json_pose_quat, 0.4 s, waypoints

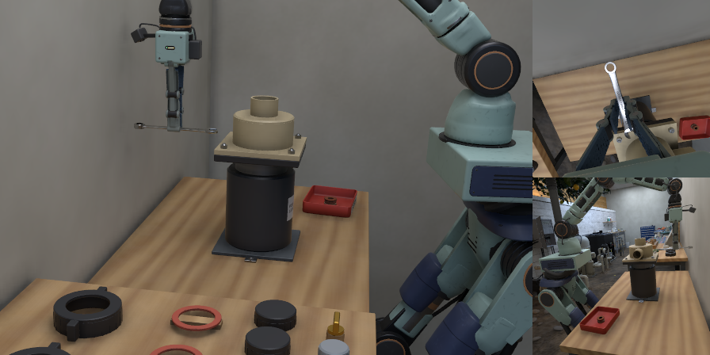R 640 -49 268, 0 0 -100, -12 -99 0, 13. Camera 507 1360 571, -4 -96 -28, -100 3 4
{"arm": {"position": [0.640, -0.049, 0.268], "rotation": [0.001, 0.998, -0.058, -0.001], "gripper": 0.013}}

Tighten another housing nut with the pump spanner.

{"arm": {"position": [0.607, -0.171, 0.258], "rotation": [0.002, 0.975, -0.221, 0.001], "gripper": 0.000}}
